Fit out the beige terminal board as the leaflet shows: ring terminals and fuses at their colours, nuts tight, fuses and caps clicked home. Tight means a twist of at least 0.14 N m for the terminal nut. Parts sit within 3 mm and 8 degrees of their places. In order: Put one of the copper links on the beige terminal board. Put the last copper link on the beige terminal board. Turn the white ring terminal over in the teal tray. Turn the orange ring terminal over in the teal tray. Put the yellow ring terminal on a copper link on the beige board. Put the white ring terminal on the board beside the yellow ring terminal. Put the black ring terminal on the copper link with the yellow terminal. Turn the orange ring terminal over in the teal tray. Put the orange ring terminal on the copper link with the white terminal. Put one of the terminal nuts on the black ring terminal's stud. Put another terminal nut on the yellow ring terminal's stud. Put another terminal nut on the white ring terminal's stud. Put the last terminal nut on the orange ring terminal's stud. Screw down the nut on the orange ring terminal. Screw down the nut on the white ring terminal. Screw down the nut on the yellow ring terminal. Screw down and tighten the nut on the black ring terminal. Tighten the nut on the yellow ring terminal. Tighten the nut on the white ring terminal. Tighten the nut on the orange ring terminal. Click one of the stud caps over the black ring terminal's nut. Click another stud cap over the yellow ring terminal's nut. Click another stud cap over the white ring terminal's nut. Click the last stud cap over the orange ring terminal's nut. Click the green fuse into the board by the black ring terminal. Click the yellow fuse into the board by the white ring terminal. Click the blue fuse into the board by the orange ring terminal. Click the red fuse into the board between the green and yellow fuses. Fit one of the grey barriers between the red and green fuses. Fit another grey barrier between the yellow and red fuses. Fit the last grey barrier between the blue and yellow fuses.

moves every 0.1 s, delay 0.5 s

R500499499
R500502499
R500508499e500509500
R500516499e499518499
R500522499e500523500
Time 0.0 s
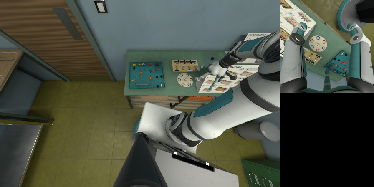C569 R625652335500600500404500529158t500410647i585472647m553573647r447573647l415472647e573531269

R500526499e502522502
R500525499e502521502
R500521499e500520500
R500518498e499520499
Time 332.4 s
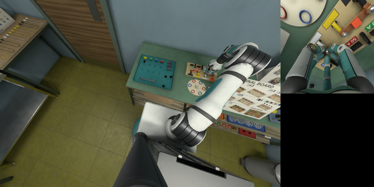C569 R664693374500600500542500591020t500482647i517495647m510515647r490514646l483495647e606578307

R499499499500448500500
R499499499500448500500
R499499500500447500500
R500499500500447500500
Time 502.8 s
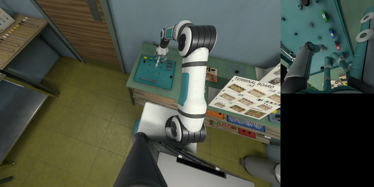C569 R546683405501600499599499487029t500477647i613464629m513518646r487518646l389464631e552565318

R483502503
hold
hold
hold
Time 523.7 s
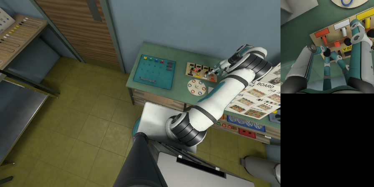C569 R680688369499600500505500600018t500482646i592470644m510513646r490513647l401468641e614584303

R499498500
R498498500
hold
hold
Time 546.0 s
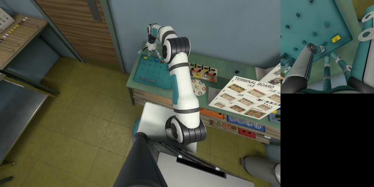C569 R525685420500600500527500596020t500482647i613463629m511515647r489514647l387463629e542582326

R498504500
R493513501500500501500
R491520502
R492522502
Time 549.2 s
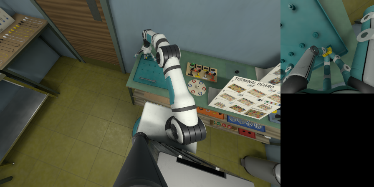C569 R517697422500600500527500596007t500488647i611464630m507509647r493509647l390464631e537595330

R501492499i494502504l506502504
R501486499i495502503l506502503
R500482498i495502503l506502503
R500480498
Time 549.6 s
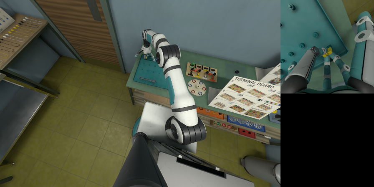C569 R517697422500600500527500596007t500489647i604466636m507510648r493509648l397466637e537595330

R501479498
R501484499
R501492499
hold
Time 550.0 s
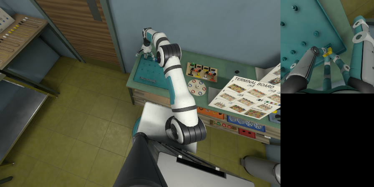C569 R517693422500600500527500596007t500489647i597468641m507509647r493509648l404469641e537593329

hold
R517496495
R535493491
R552489488500501500500
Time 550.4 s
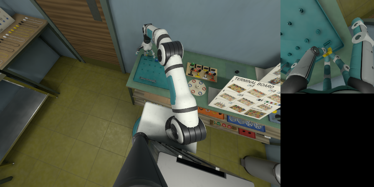C569 R517686422500600500527500596007t500489647i595469642m507509647r493509648l407470642e537588328

R560489486
R564490485
R564492485499500500500
R564495485
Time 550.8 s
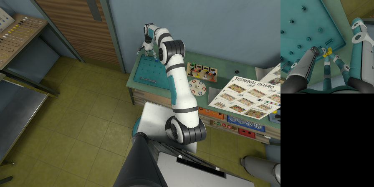C569 R522686421500600500527500596007t500489647i595470642m507509647r493509648l407470642e539587327

R565497486
R565499485500501499500
R565499485
R565499485t500507496i499500501m496495497r503494496
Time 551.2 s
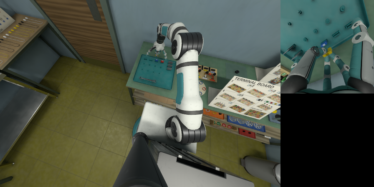C569 R547682416499600500527500596007t500489647i595470642m507509647r493509648l407470642e550575324

R565498485
R564499485
R564499485499501499500
R565499485i500500499
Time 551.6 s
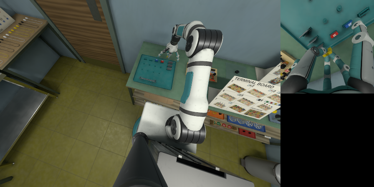C569 R574681410500600500528500596007t500489647i595470642m507509647r493509648l407470642e562570321

R565499486
R565500485
R564500485
R564503485
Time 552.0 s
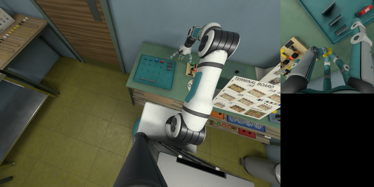C569 R602681404500600500528501596007t500489647i594470643m507510647r493509647l407470642e575569318

R564506486500501499500
R563509486
R559509487
R547508489
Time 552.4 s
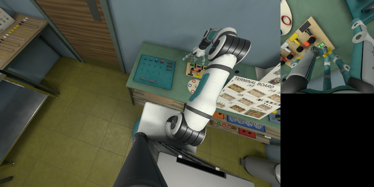C569 R630681398500600499529501596007t500489647i594470642m507510647r493509647l407470642e588573316

R532505492
R516502495
hold
hold
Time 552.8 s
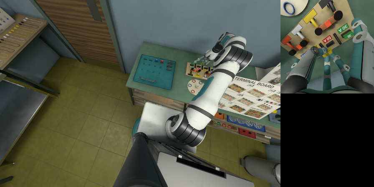C569 R657684392500600499530501595007t500489647i594470642m507510647r493509647l407470642e601584314

hold
hold
hold
R498499500
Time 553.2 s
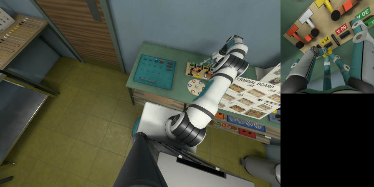C569 R669687389500600499530501595007t500489647i594470642m507510647r493509647l407470642e608595313

hold
Ri499500501m497494497
hold
hold
R500504499501499501500
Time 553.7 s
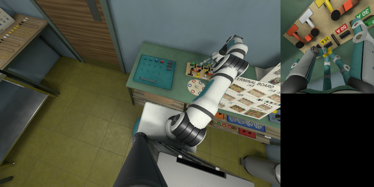C569 R669687389501600499530501595007t500489647i594470642m507510647r493509647l407470642e608595313

R500508499502498502500
R500508499501498502500
R499505499
R499504499
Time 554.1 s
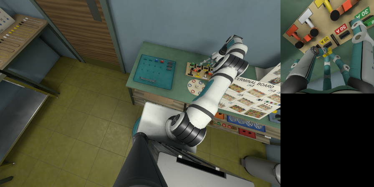C569 R669687389501600499530501595007t500489647i594470643m507509648r493509647l407470642e608595313

R499503499
R499502499
R499501499
hold
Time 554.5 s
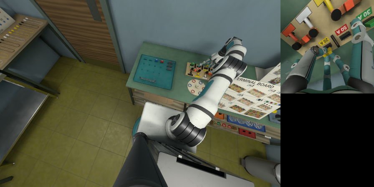C569 R669690390499600500528500596007t500489647i593470643m507509648r493509647l407470642e608598313

hold
Rt500510495i502500499m495492495r505493496l499499500
R500501499t500519488i503499498m490485489r510486490l497499499
R500503499t500528478i502499499m485478481r515479482l498499500
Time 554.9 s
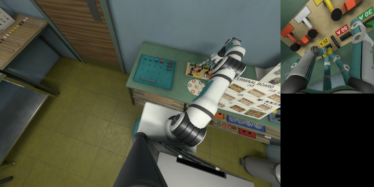C569 R669691390499600500528500596007t500489647i593470643m507509648r493509647l407470642e609599313

R499506499t500530475i499500501m484476478r516477479l502501501
R499508499t500529476i496501502m484476479l504502502
R499509498t500528477
R499510498r515477480l503501502
R499512498i498501501l503501501
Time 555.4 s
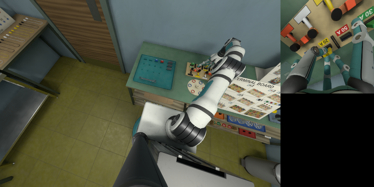C569 R669692390499600500528500596006t500490647i595469642m506509647r494509647l404469642e609599313

hold
hold
Ri498501501m484477480r516477480
hold
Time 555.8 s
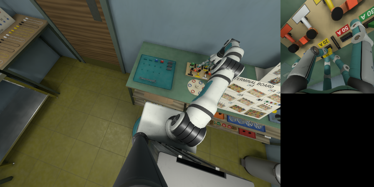C569 R669693390499600500528500596004t500491646i592470644m506509646r494509646l408470644e609600314

hold
R499504498
R499502498
R499499498
R499497498
hold
R499497499
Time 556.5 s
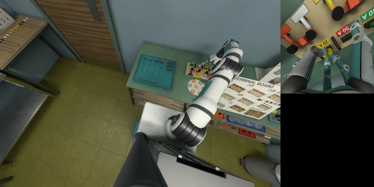C569 R669694390499600500528500596004t500490646i589471645m506509646r494508646l411471645e609601314

hold
hold
Rt500515490m491487491r509487491
Rt500501500m500499500r500499500
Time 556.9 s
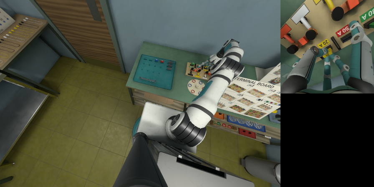C569 R669694390499600500528500596004t500490646i589471645m506509646r494509646l411471645e609600313

Rt500499500m500501500r500501500
hold
Rt500500499m500500499r500500499
Rt500500499i502499499m501500499r500500499l498499499
Rt500496499i504499498m503503499r497503499l496499498
Rt500494499i513496493l487496493
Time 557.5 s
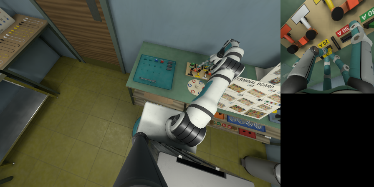C569 R669694390499600500528500596006t500489646i589471645m506509647r494509647l411471645e609600313

Rt500495500i516495490l485495491
Rt500498501i515495490l488496492
Ri512496491l490496493
Rl493497494
Ri504498496l494498495
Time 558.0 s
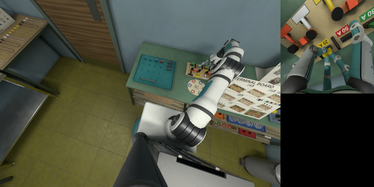C569 R669694390499600500528500596011t500487646i590471645m508511647r492511647l409471644e609600313

Ri502499498
Rl496499496
R497492499t500499500i501500499m501501500r499501500
R493482500l497499497
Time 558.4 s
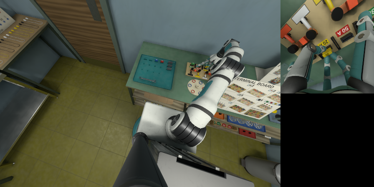C569 R669694390499600500528500596019t500482646i608465634m510514646r490514646l394466635e609600313

R479478503
R457484507
R441489510
R435492511
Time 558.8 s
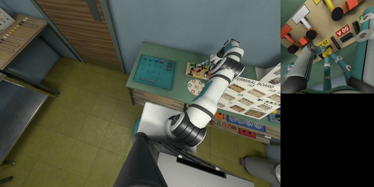C569 R669694390499600500528500596019t500482646i612463630m510514646r490514646l391464632e609600313

R434495511
R434497512
R434498512500500500500
R435499511
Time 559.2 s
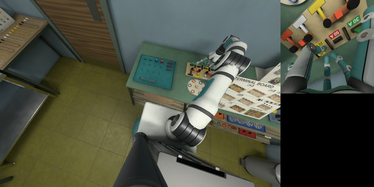C569 R659687392499600500528500596021t500481647i612464630m510515646r489515646l390464632e604589314

R435499511
R435499511
R435499512
R435499511500501500500
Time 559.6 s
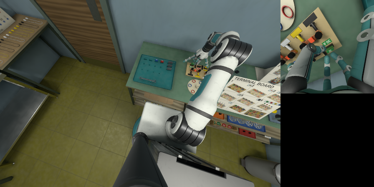C569 R631685397499600500528500596021t500481647i612464629m511515646r489515646l390464632e591575316

R435499512
R435499511
R436499511
R437499511
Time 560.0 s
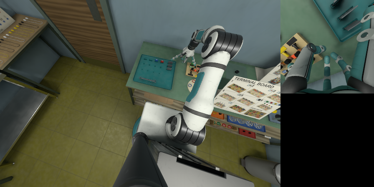C569 R603685402500600500528500596021t500481647i612464629m511515646r489515646l390464632e577570318

R446499509
R460499507
R476498504
R490499501
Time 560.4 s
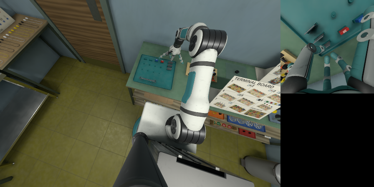C569 R575685408500600500529500596021t500481647i612464629m511515646r489515646l390464632e564570321

hold
hold
hold
hold
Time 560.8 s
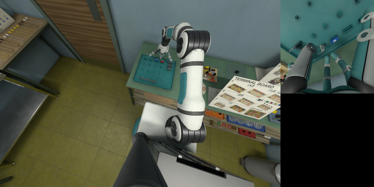C569 R552685412500600500529500596021t500481647i612464629m511515646r489515646l390464632e554572323

hold
R502498498
R503498498
hold
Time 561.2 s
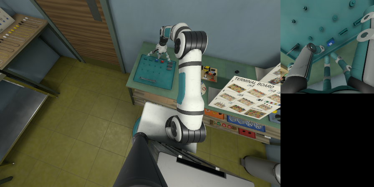C569 R549685413500600500529500596021t500481647i612464629m511515646r489515646l390464632e552573323

hold
hold
R495509500500499500500
R490518501
R489523502500498500500
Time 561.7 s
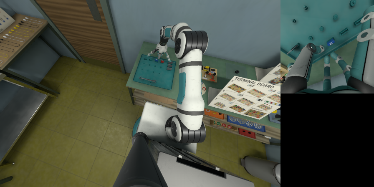C569 R550685413500600500529500596021t500481647i612464629m511515646r489515646l390464632e553573323

R491521502
R495517500
R499510499
R501504498
hold
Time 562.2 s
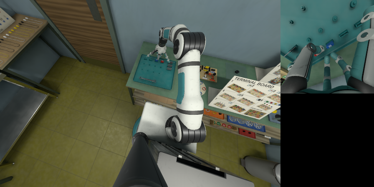C569 R547689413500600500528500596021t500481647i612464629m511515646r489515646l390464632e551576325

hold
hold
Rt500502500m499499500r501499500
Rt500505500m497496500r503496500
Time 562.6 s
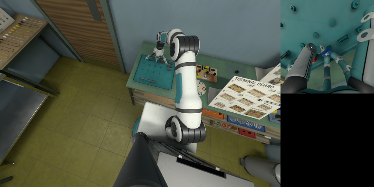C569 R545697414500600500526500596021t500481647i612464629m511515646r489515646l390464632e550581327

hold
Rt500505500m497496500r503496500
Rt500505500m497496500r503496500
Rt500505500m497496500r503496500
Rt500501499m499498499r501499499
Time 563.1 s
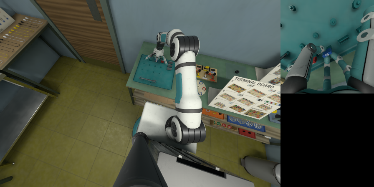C569 R545697414500600500526500596020t500482647i612464629m510514647r489514646l390464632e550581327

Rt500504497i499500501m498497497r503497497l498499498
R500500499t500506496i494502505m497495496r504495496l501500501
Rm497496497r503496497l504501503
Ri494502505l505502504
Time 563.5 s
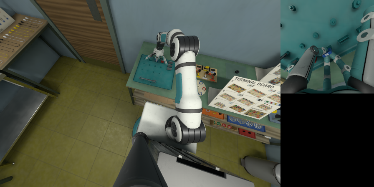C569 R545697414500600500526500596010t500488647i612464629m507511647r492510647l390464632e550581327

Ri494502505
Ri494502505l506502504
R501498499i494502504l506502504
R501494499i494502504l506502504
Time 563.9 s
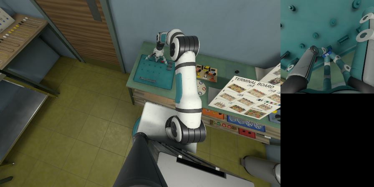C569 R545697414500600500526500596008t500488646i609464632m507510646r493510647l391465633e550581327

R501489499l506502503
R501484499i495502503l505501503
R501482498i496501502l504501502
R500480498
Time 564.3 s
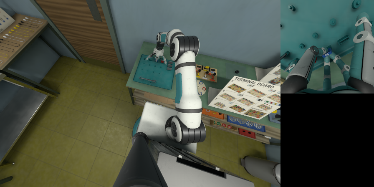C569 R545697414500600500526500596008t500488646i603467638m507510646r493510646l398467638e550581327

R500480499i498501501l502501501
R500487499
hold
hold
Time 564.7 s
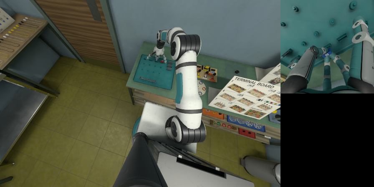C569 R545692414500600500526500596008t500488646i596469642m507510646r493510646l405469642e550579326

hold
R516496495
R533493492
R548490489
